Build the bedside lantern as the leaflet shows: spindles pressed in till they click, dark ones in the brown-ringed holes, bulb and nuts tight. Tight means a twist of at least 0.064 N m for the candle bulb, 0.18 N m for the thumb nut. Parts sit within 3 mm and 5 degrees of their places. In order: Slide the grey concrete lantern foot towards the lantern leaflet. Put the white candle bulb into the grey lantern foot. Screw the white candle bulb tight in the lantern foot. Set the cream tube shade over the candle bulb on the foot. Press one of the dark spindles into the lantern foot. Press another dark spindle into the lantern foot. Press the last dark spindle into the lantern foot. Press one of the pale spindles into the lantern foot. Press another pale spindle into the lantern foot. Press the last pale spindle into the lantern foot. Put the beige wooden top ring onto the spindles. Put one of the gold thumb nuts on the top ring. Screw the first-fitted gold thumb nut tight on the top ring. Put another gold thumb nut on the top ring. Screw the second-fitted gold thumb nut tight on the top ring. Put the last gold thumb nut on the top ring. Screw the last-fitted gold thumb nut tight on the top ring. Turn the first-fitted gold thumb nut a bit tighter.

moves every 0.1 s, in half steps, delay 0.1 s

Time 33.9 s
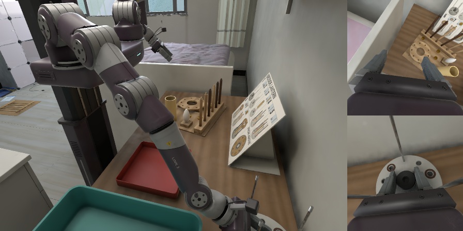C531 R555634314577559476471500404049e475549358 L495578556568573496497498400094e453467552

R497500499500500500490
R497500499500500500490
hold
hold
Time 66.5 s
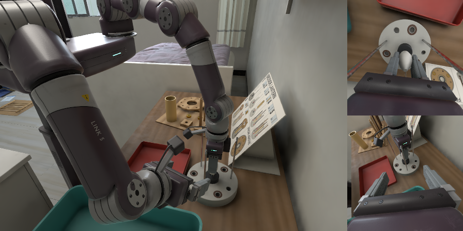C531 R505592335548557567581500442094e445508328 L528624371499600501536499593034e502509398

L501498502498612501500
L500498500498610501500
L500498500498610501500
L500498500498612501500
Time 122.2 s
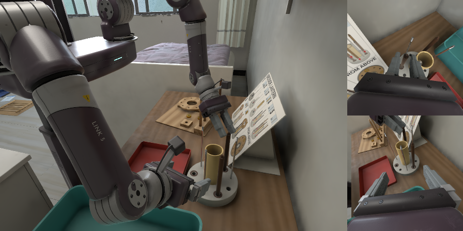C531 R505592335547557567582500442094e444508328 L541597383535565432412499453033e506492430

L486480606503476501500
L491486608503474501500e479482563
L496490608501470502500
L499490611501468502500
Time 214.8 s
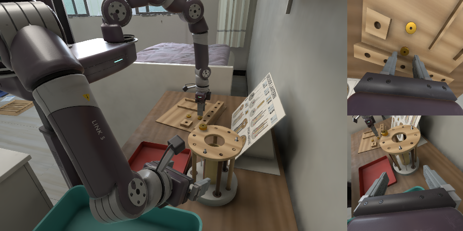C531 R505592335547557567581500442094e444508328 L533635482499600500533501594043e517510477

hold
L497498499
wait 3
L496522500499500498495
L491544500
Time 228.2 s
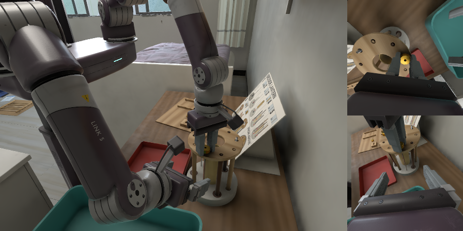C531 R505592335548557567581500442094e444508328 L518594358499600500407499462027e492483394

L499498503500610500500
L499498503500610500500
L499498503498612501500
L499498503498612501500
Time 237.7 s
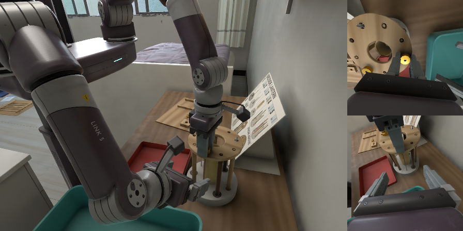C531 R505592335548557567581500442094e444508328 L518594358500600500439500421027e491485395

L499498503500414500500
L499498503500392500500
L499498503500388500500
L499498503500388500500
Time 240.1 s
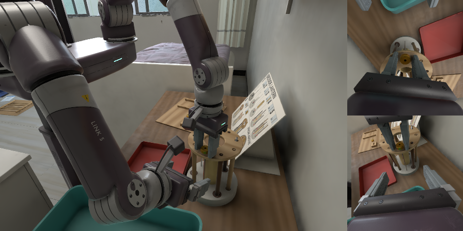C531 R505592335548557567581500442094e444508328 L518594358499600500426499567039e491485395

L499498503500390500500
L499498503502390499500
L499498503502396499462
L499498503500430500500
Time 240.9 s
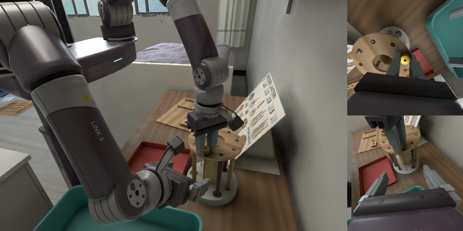C531 R505592335548557567581500442094e444508328 L518594357499600500409499459026e491485395

hold
hold
L499498503499546498500
L499498503499592498500
L499498503498610501500
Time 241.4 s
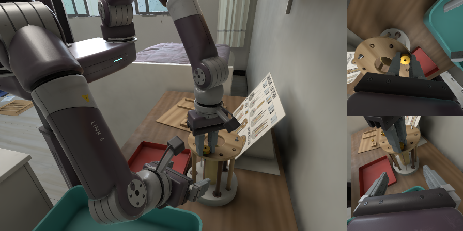C531 R505592335548557567581500442094e444508328 L518594357499600500402499481026e491485395

L499498503498610501500
L499498503498610501500
L499498503498612501500
L499498503498612501500
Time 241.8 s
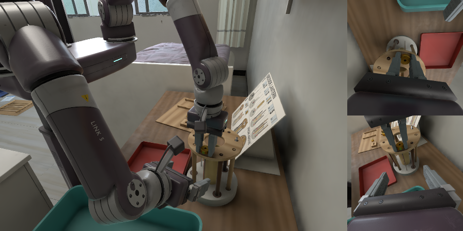C531 R505592335548557567581500442094e444508328 L518594357499600500419499559026e491485395

L499498503498610501500
L499498503500610500500
L499498503500612500500
L499498503498612501500
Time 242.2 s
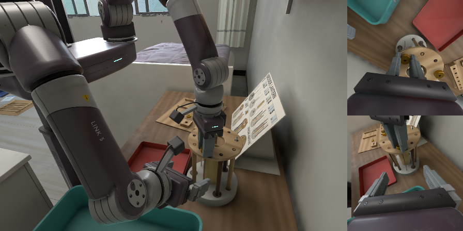C531 R505592335548557567581500442094e444508328 L518594358499600500488499599026e491485395

L499498503498612501500
L499498503498612501500
L499498503498612501500
L499498503498610501500
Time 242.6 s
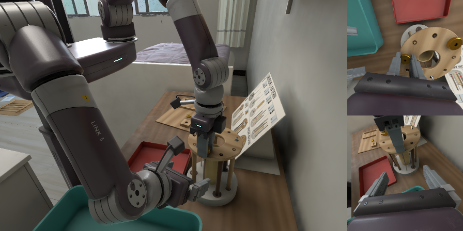C531 R505592335548557567581500442094e444508328 L518594358499600501566500576026e491485395

L499498503498610501500
L499498503498612501500
L499498503498612501500
L499498503498612501500
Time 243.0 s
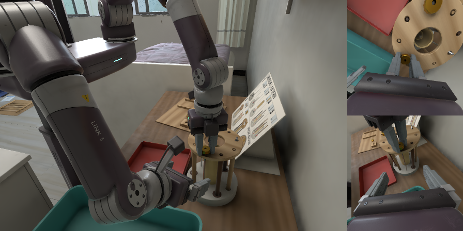C531 R505592335548557567581500442094e444508328 L518594358499600501600501503026e491485395

L499498503498612501500
L499498503498610501500
L499498503498610501500
L499498503498612501500
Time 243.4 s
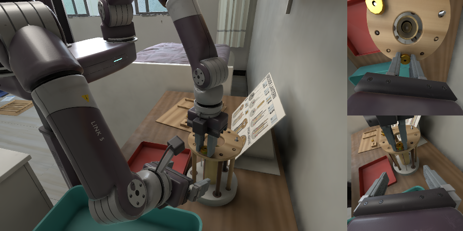C531 R505592335548557567581500442094e444508328 L518594358499600501570501429026e491485395

L499498503500612500500
L499498503500610500500
L499498503498612501500
L499498503498612501500
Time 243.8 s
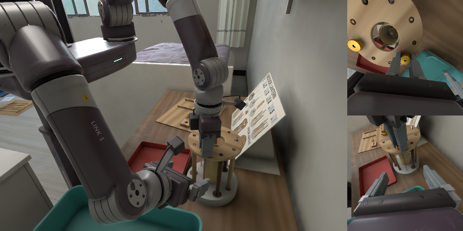C531 R505592335548557567581500442094e444508328 L518594358499600501495501400026e491485395

L499498503498604501500
L499498503498570501500
L499498503498524501512
L499498503498464501500
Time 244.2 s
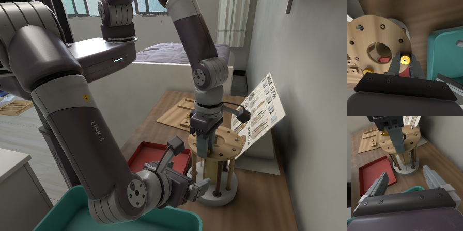C531 R505592335548557567581500442094e444508328 L518594358499600501438500422032e491485395

L497498504500414500500
L497498504500392500500
L499498503500388500500
L501498502500388500500
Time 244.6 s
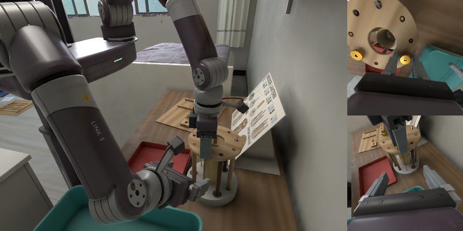C531 R505592335548557567581500442094e444508328 L518594358499600500494500400038e491485395

L499498503502388499500
L499498503502390499500
L499498503500390500500
L499498503500390500500
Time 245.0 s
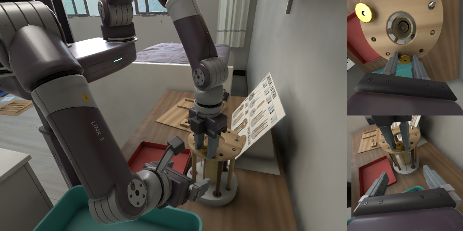C531 R505592335548557567581500442094e444508328 L518594358499600501570501428038e491485395

L499498503500388500500
L499498503500388500500
L499498503500390500500
L499498503501390502500
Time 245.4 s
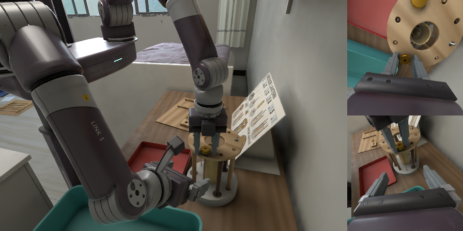C531 R505592335548557567581500442094e444508328 L518594358499600500600501503038e491485396

L499498503501388502500
L499498503502388499500
L499498503502390499500
L496498502500390500500
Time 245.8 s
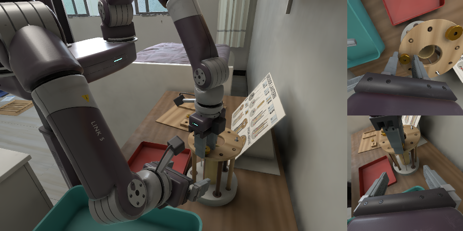C531 R505592335548557567581500442094e444508328 L518594358499600501566500575038e491486395

L499500503500388500500
L499498503500388500500
L499498503500390500500
L499498503500390500500
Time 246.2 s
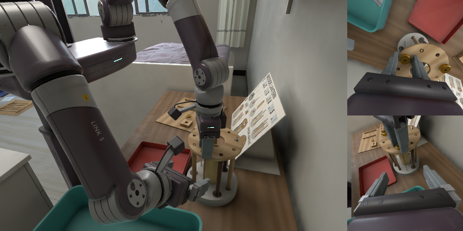C531 R505592335548557567581500442094e444508328 L518594358499600500489499599038e491486396

L499498503500388500500
L499498503502388499500
L499498503502390499500
L499498503499390498500
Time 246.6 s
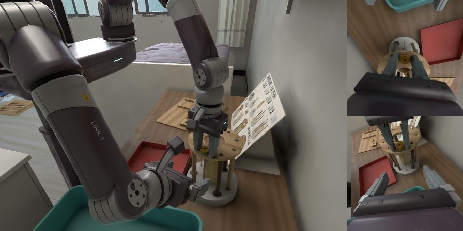C531 R505592335548557567581500442094e444508328 L518594358499600501419498559038e491486396

L499498503499388498500
L499498503500388500500
L498498501500396500462
L499498503500430500500
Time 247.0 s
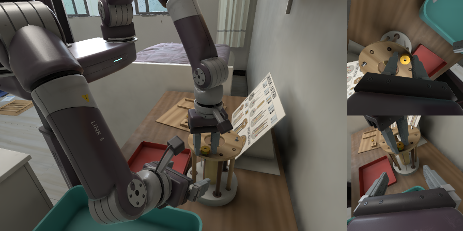C531 R505592335548557567581500442094e444508328 L518594358499600500402499481038e491485396

L499498503500468500500
hold
hold
L499498503500500500500
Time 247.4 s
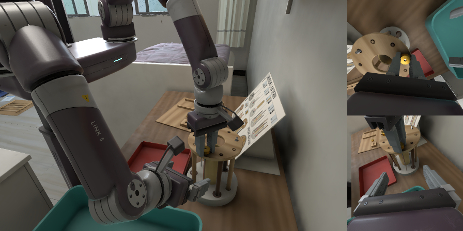C531 R505592335548557567581500442094e444508328 L518594358499600500409499459027e491485396

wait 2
L499498503500544500500
L499498503500588500500
L499498503500604500500
L499498503500604500500
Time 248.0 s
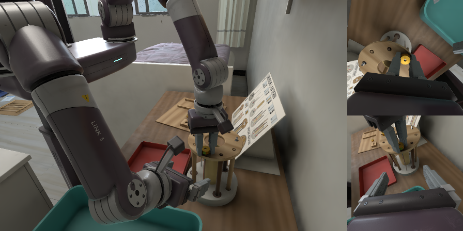C531 R505592335548557567581500442094e444508328 L518594358499600500400499499026e491485396

L499498503498606501500
L499498503498606501500
L499498503498606501500
L499498503500606500500
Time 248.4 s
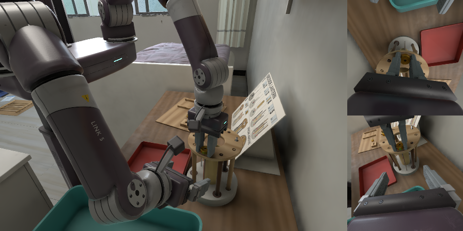C531 R505592335548557567581500442094e444508328 L518594358499600500428499570026e491486396

L499498503500606500500
L499498503498606501500
L499498503498604501500
L499498503498604501500
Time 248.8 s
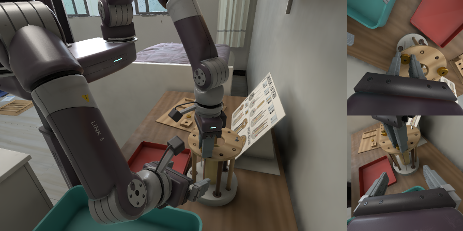C531 R505592335548557567581500442094e444508328 L518594358499600501499499600026e491486396

L499498503498606501500
L499498503498606501500
L499498503498606501500
L499498503498606501500
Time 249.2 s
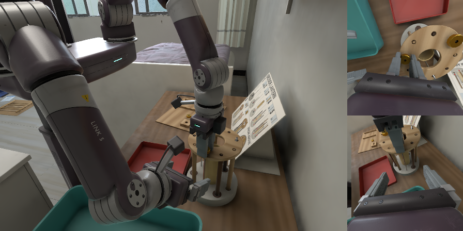C531 R505592335548557567581500442094e444508328 L518594358499600501569500572026e491486395

L499498503498606501500
L499498503498608501500
L499498503498608501500
L499498503498610501500
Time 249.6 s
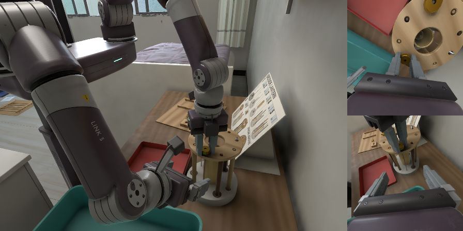C531 R505592335548557567581500442094e444508328 L518594358499600501600501503028e491486396

L499498503500608500500
L499498503499606498500
L499498503497608499500
L499498503498602501500
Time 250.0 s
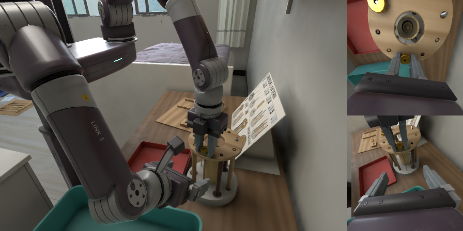C531 R505592335548557567581500442094e444508328 L518594358499600500572501431028e491486396

L499498503500564500500
L499498503500526500500
hold
hold
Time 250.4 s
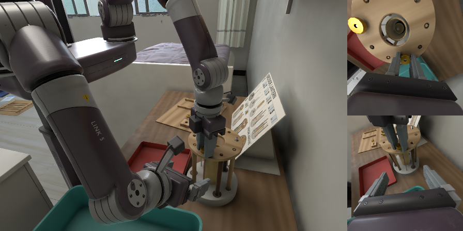C531 R505592335548557567581500442094e444508328 L518594358499600500541501409027e491486396

L499498503500540500500
L499498503500572500500
L499498503500554500500
L499498503499522498500
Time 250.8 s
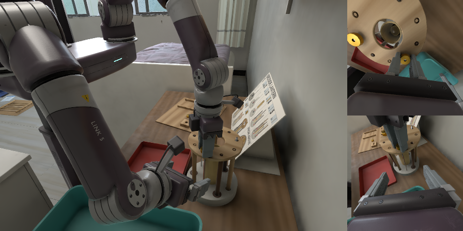C531 R505592335548557567581500442094e444508328 L518594358499600501512501401027e491486396

hold
hold
L499498503498502501514
hold
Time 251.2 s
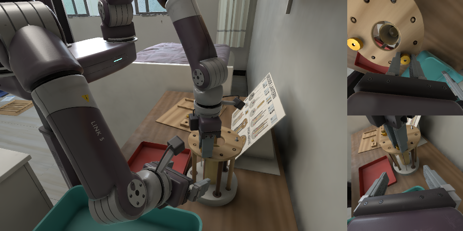C531 R505592335548557567581500442094e444508328 L518594358500600501508501400028e490486396

hold
hold
hold
hold
L493466519500482500500
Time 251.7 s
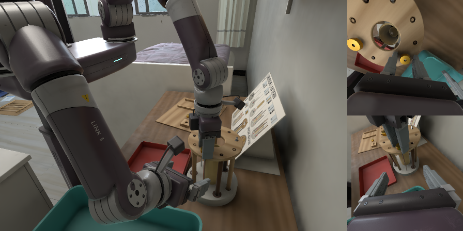C531 R505592335548557567581500442094e444508328 L518594358499600500507500400041e491486396

L489436538500464500500
L484434565500450500500
L483452590501442502500
L487476604501436502500
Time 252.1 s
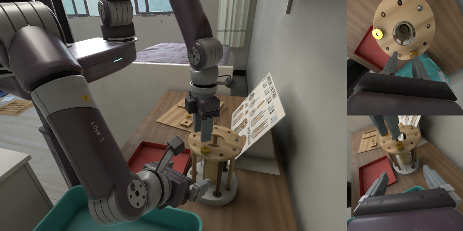C531 R505592335548557567582500442094e444508328 L516584367500600499535499406041e489474401

L494496609503434501500
L501514610503430501500
L505524608503426501500
L506532606503424501500
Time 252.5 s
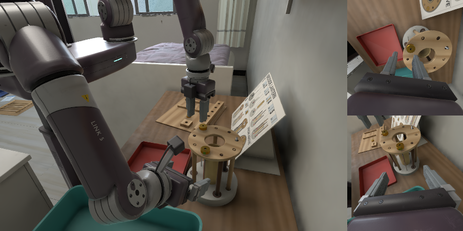C531 R505592335548557567581500442094e444508328 L515584389500600499576500434041e491466412

L506536606502422499500
L505538604500420500500
L505542604500418500500
L507544603502416499500
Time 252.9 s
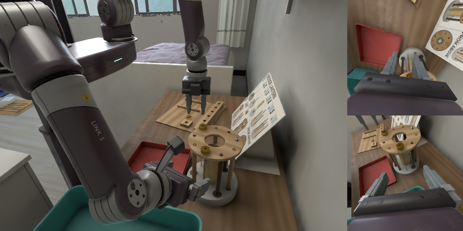C531 R505592335548557567581500442094e444508328 L517592411500600499599500486041e498468422

L506546601502416499500
L503546600502414499500
L501546599502412499500
L499548600500410500500
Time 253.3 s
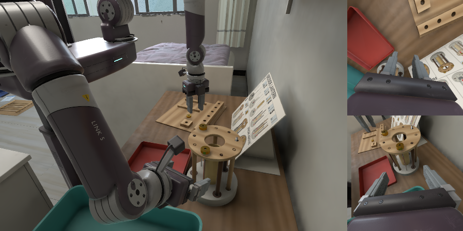C531 R505592335548557567581500442094e444508328 L519602432500600500588500547041e507475434

L497550601500408500500
L494550600500408500500
L492548599500406500500
L491550597502406499500
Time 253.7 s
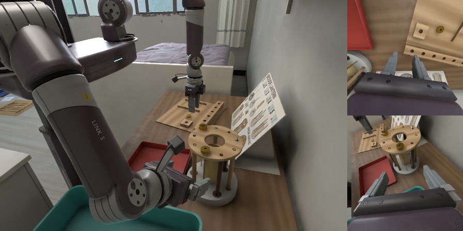C531 R505592335548557567581500442094e444508328 L519612452499600500540501592041e510485451

L490552596502406499500
L490552596502408499500
L491552593502410499500
L489550585502416499500
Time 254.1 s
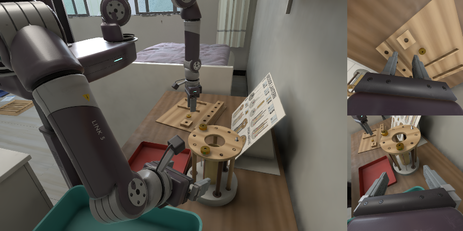C531 R505592335548557567581500442094e444508328 L519623473499600499473501596041e510496469

L490546573502426499500
L492542557502440499500
L493538541502454499500
L496522524504474498500
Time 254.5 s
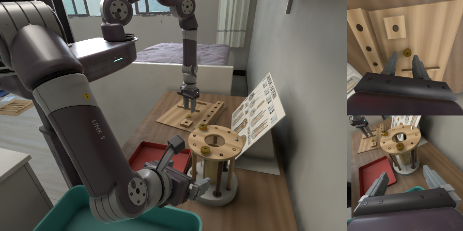C531 R505592335548557567581500442094e444508328 L517633487499600498430501571041e509506483

hold
hold
L497498499500500500500
hold
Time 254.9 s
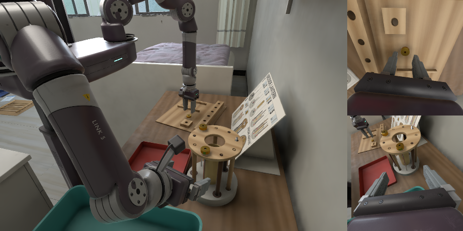C531 R505592335548557567581500442094e444508328 L517635489500600500425500566041e509509485

hold
L497498499
hold
L496510497500500500497
L496534495
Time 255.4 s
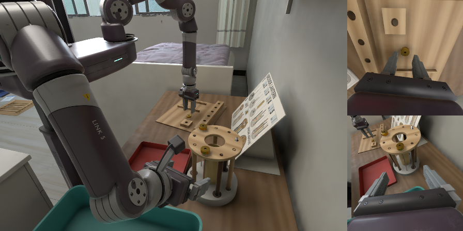C531 R505592335547557567581500442094e444508328 L517635489499600500425500566041e509509485

L495544494501500497500
L496536495
L496520497
hold
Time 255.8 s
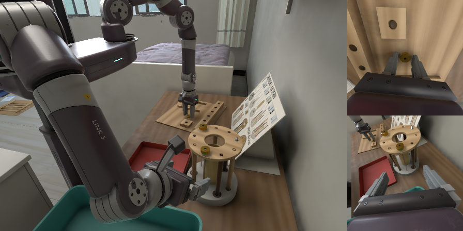C531 R505592335547557567581500442094e444508328 L517643488500600500425500566038e508517484

hold
hold
L498498501500500500462
hold
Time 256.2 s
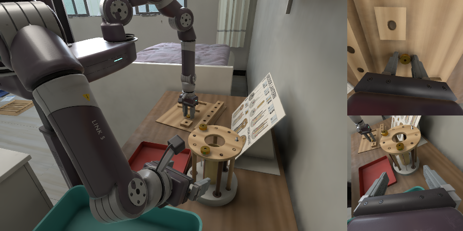C531 R505592335548557567581500442094e444508328 L517644488500600500425500566038e507518484

hold
L497498499
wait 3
L497498499
L496498497
hold
hold
